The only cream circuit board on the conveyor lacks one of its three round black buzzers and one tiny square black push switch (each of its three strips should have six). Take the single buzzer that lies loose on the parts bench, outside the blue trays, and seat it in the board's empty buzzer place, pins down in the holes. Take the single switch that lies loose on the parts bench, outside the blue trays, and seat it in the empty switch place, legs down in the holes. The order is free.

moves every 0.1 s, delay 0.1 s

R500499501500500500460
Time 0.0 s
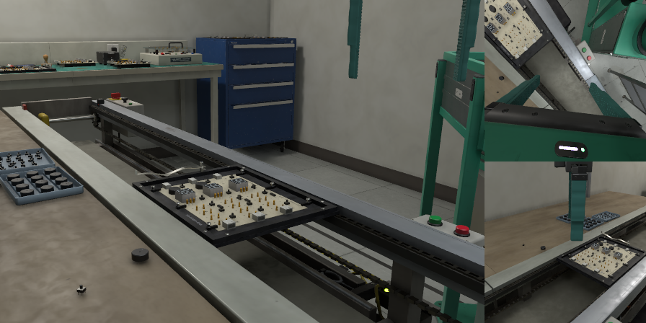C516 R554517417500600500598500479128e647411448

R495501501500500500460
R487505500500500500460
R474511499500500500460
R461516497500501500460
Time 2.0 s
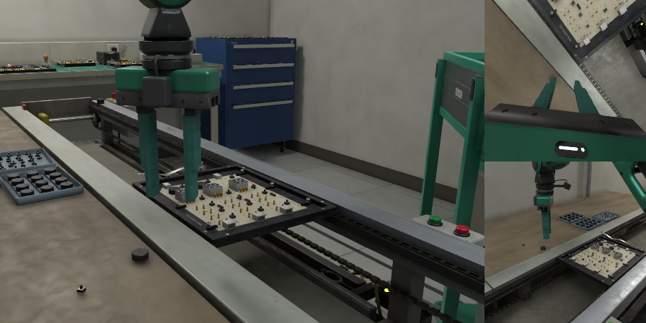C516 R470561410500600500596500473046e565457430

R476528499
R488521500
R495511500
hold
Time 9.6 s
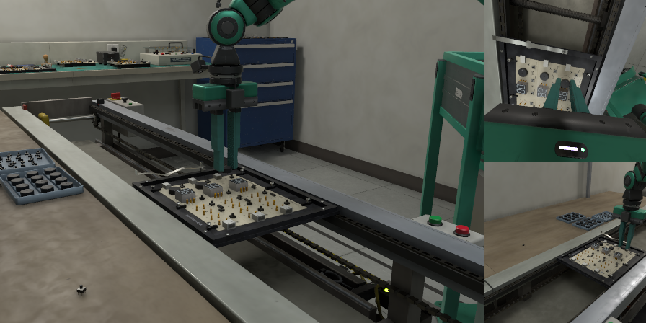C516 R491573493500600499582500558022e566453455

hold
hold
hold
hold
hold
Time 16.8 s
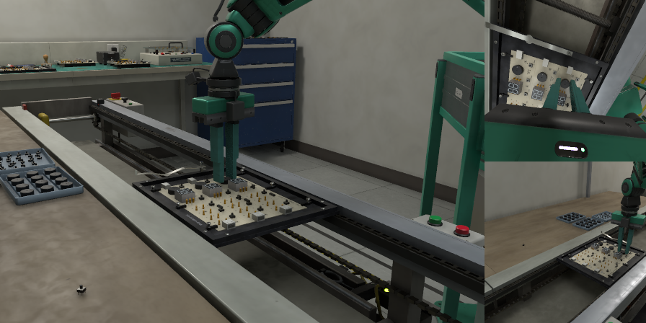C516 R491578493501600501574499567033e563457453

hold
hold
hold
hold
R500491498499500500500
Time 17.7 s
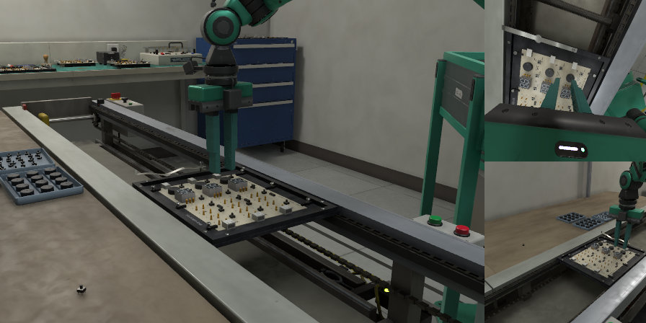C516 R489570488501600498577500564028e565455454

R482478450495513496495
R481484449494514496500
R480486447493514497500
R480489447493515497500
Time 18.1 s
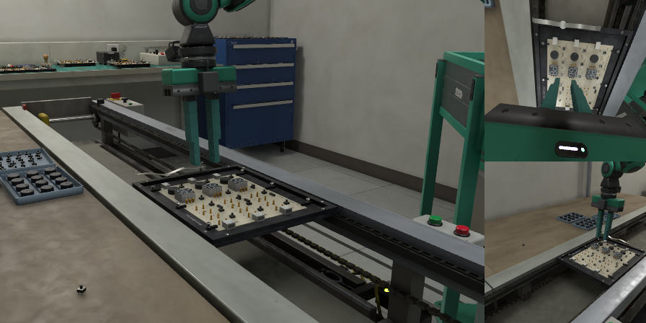C516 R481562467506599491588500548028e566454457

R480492447492516497500
R479495445492516497500
R479495445492516498500
R480497445492516499500
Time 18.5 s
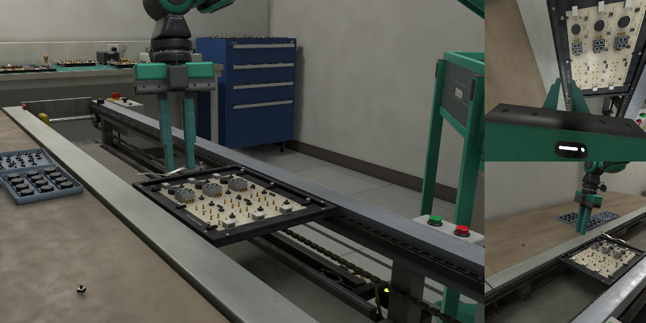C516 R472558444506598480596499527023e562459461

R479497445491517499500
R479500445491516499500
R479501446492516500500
R480503445492516501500
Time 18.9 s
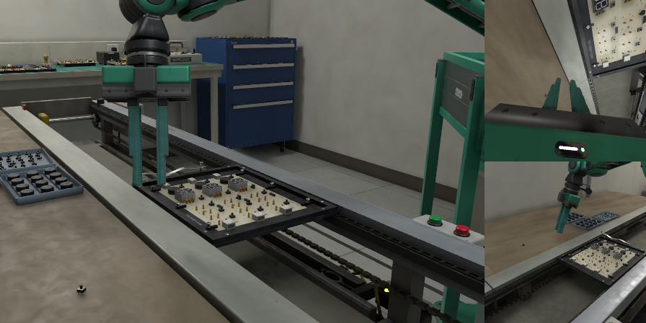C516 R463558421502595468600499504023e558466461

R479504444492515501500
R480509446493514501500
R481511448494513502500
R483515452494512502500
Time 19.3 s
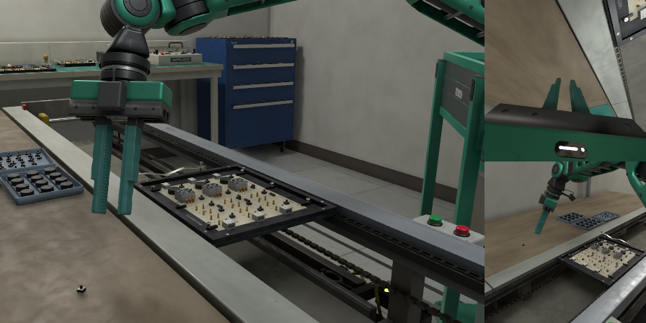C516 R454561398493591459599500483023e554471454

R485519461495510502500
R490519474497506501500
R496514488
R499507498
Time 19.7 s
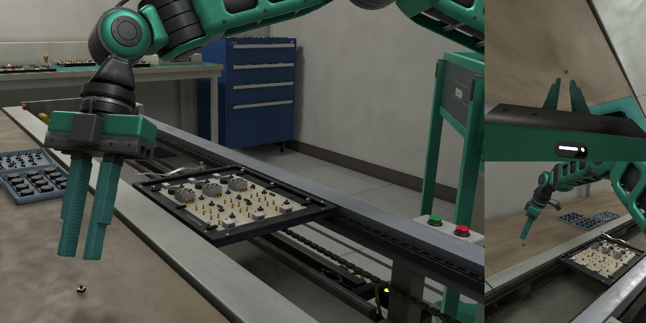C516 R448568384487589455596500472023e551477447

R501503499
hold
R500499502
R500500501
R500505499500499500500
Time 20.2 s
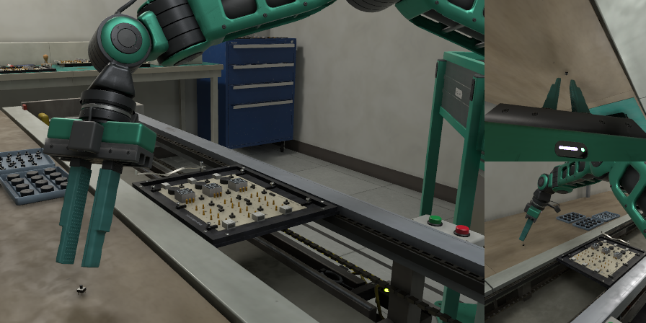C516 R448570383487588455596500472023e551478446

R500510497500498500500
R500514497500496500500
R501514498499496500500
R501512500499497500500
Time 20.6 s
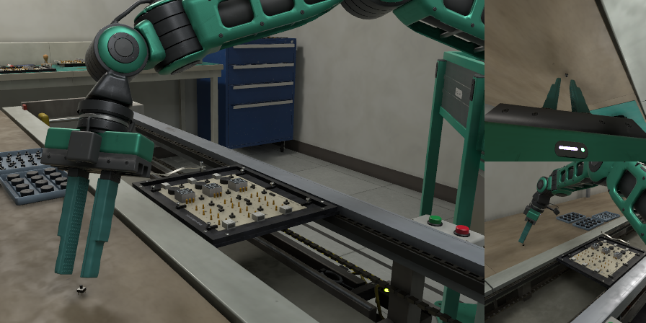C516 R448573382488589455597500475023e549481445

R501506501
R501503501500499500500
hold
hold
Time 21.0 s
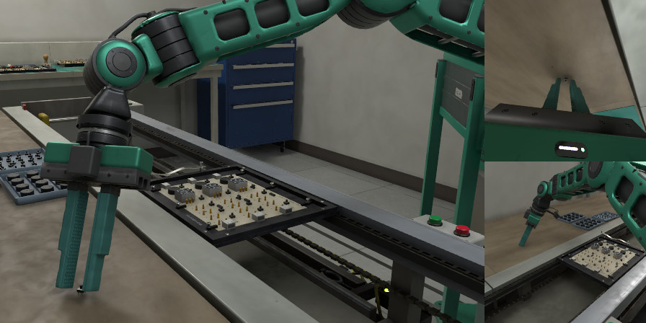C516 R448577382490588454597500478023e548484445

hold
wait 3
R501498501
hold
hold
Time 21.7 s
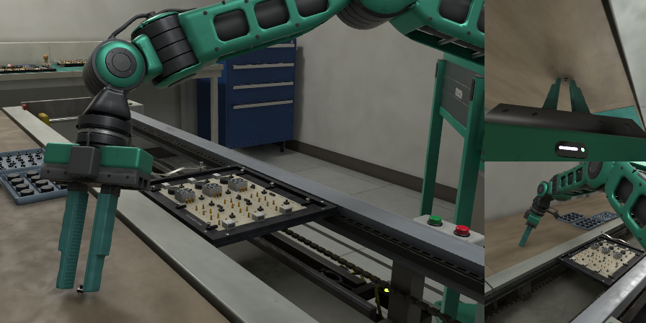C516 R448577382490588454597500478023e548484445

hold
R501500501
R501501501500500500495
hold
hold
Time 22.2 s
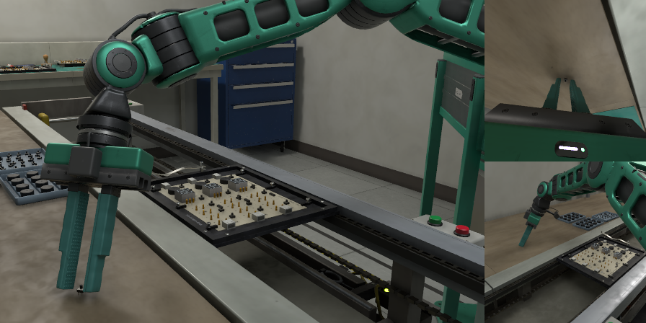C516 R448577382490588454597500478018e548484445

R500499501500500500495
hold
R501499501500500500496
hold
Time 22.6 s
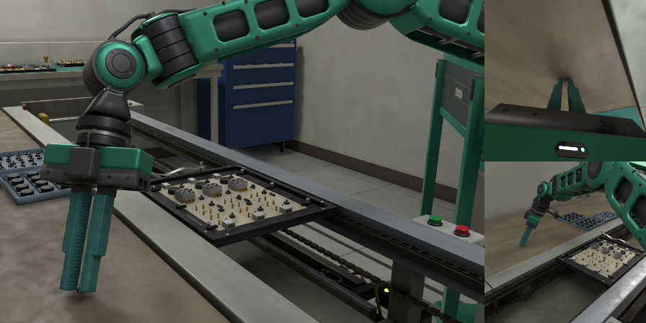C516 R448578382490588454598500478009e548484445

R500499501500500500497
R500499501
hold
hold
hold
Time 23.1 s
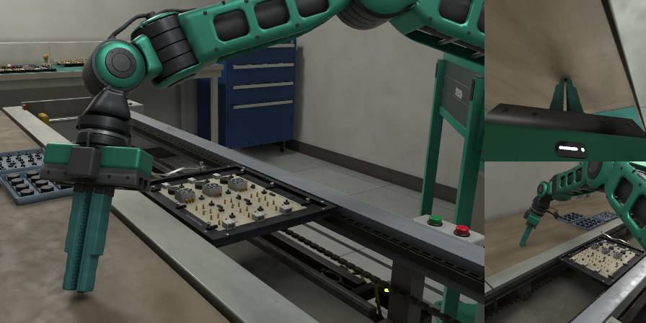C516 R448577382490588454598500478007e548484445

R501492502
R503485504
R510476513
R517475521
R520478527e514470512
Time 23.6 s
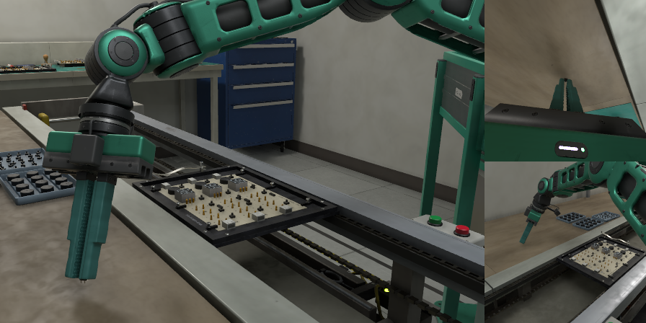C516 R450573384490588454597500478007e550480447

R518490525500500500500
R511496516
R504499506
hold
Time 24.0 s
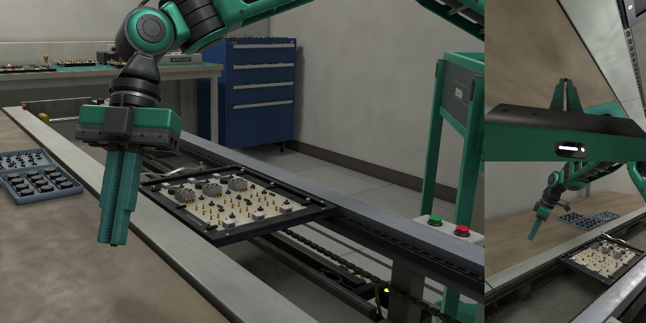C516 R457567392489588454597500478007e556468453

hold
hold
hold
R509496511500499500500
R518492523500497500500
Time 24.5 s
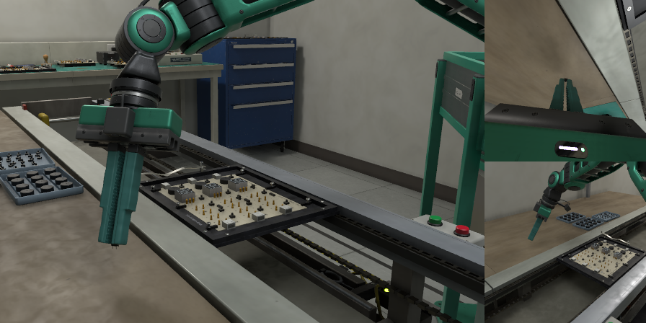C516 R457567393490588454598500478007e556468453

R525489535500493500500
R531491539500489500500
R534492544500488500500
R534493544499487499500
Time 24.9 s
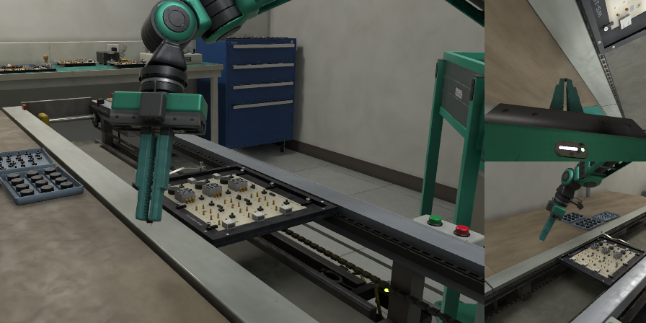C516 R468564407494588454599501489007e561460460

R534495545499485499500
R534496545500485499500
R535496544500484499500
R534497543500484499500
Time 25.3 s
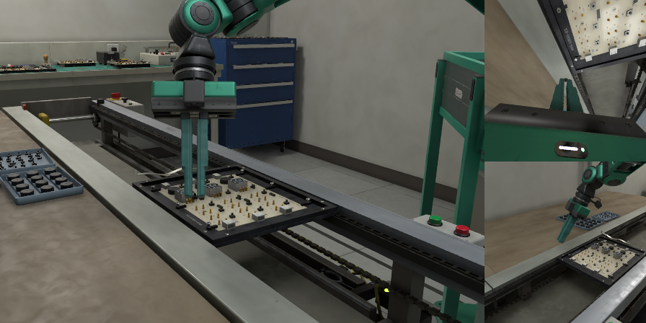C516 R483562424503588453600501509007e567454469

R534499546500484499500
R535501545500484499500
R534502545500485500500
R534504545500485500500
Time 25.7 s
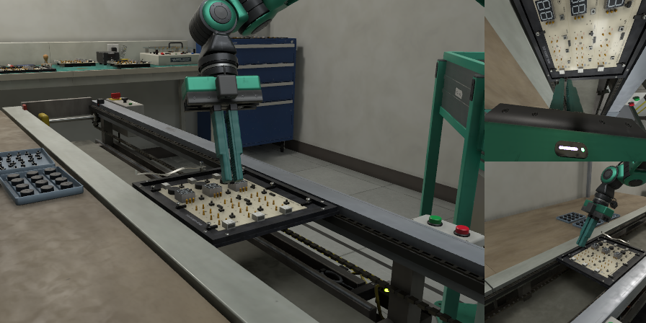C516 R497562442514588455595501531007e571451475

R534507546500486499500
R533512544500487499500e501498500
R530517538500488499500e499500496
R523521530501490499500
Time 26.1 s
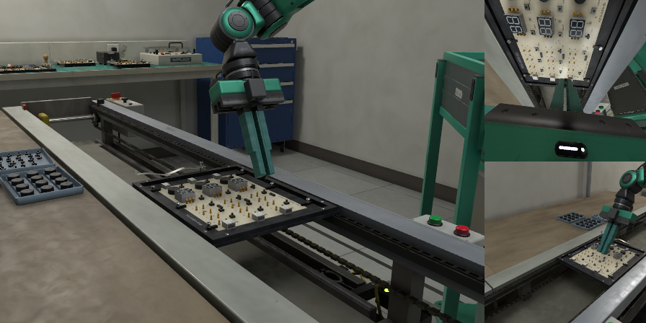C516 R511565460522588458588501548007e574449479

R515521520
R506515509500498500500
R502508504
hold
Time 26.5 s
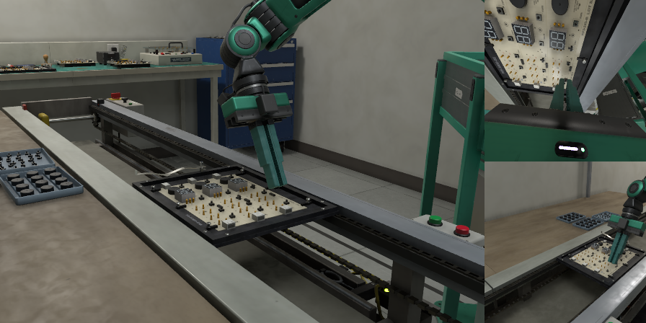C516 R517573467525588460584501555007e573451479

hold
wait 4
R499500500
hold
hold
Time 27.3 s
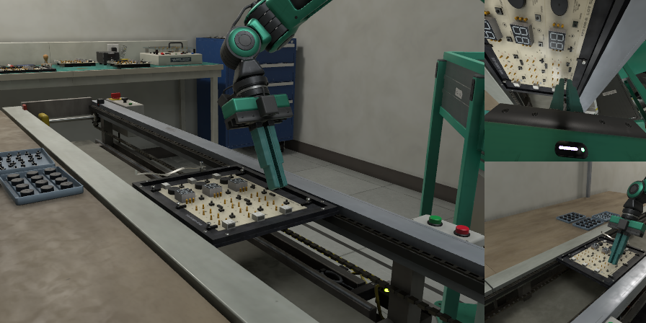C516 R517573467525588460584500555007e572452478

hold
R499503502
R499506502
R500507502
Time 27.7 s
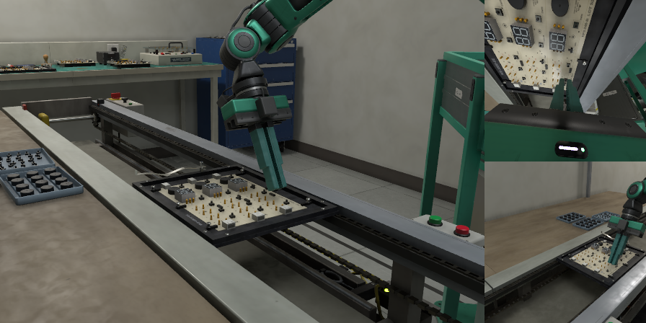C516 R516574467525588460584500555007e572452478

R500506501
R500505501
R500504501
R500502501
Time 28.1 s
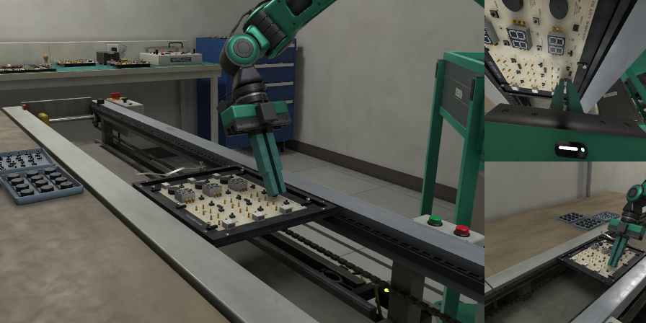C516 R516577467525588460584500555007e571453478

hold
hold
hold
R500499500
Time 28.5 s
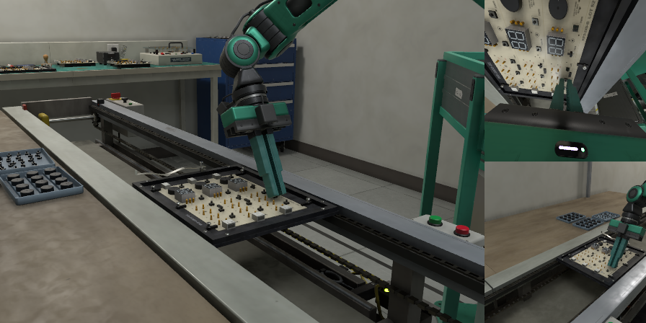C516 R516577467525588460584500555007e570454478

hold
hold
R500500500
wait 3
R500500501
R500501501
hold
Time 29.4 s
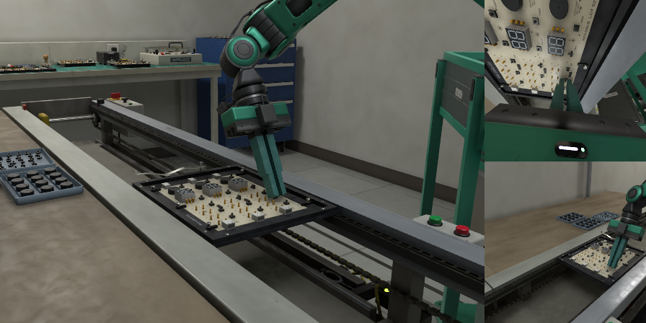C516 R516578467525588460584500555007e570454478

R500501501
hold
hold
R499500501
R499499501500500500506
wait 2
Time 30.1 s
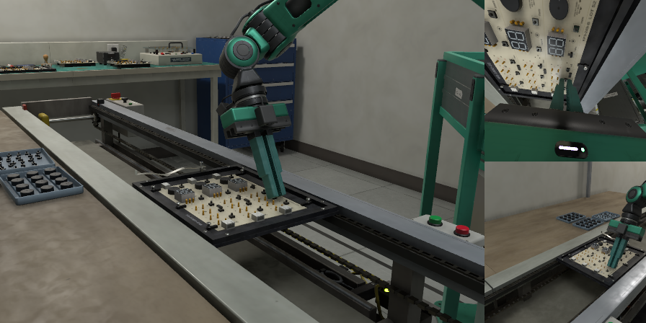C516 R516578467526588460584500555007e570454478

hold
hold
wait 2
R501496501
R501491501
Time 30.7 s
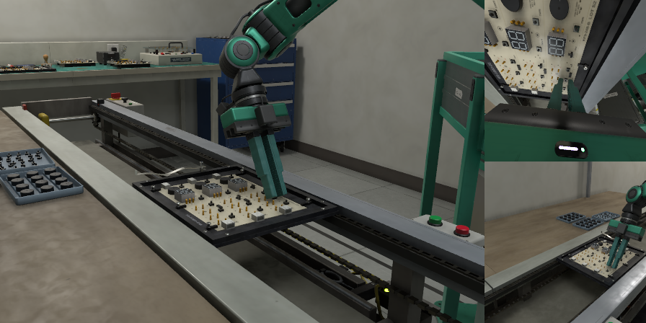C516 R516578467525588461584500555013e570454478

R500482501
R499475501500500500540
R500467501500500500540
R500462501500500500540
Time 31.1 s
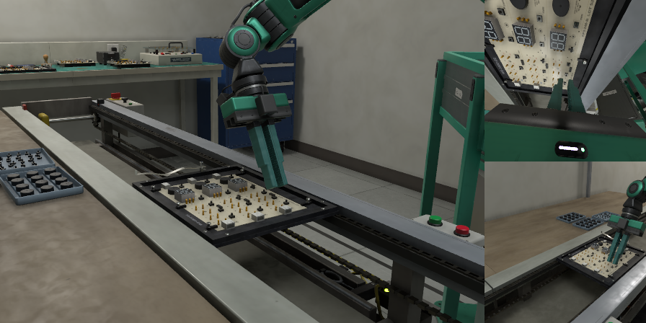C516 R516571467525588461584500555013e573451479

R500463501500500500540
R500468501500500500540
R500476501499500499524
R500484500
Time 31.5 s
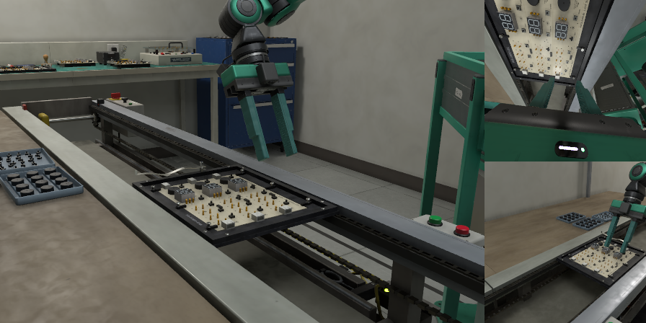C516 R516557467525589461584500555055e579445480

R500493501
hold
R500500502500500500500
hold
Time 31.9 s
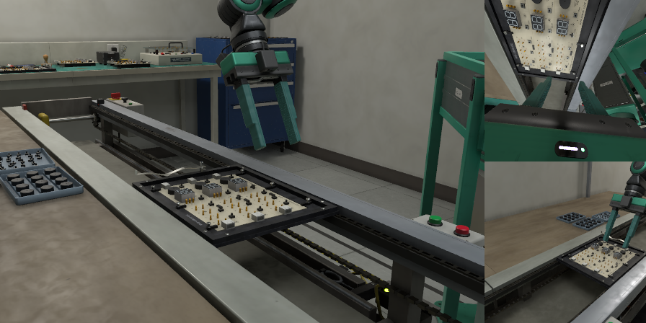C516 R516553467526588461584500555070e580445483

R500499501
hold
hold
hold
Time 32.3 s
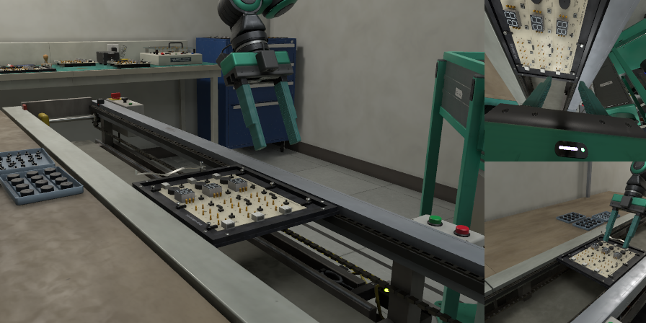C516 R516553467526588461584500555070e580445482

hold
hold
hold
hold
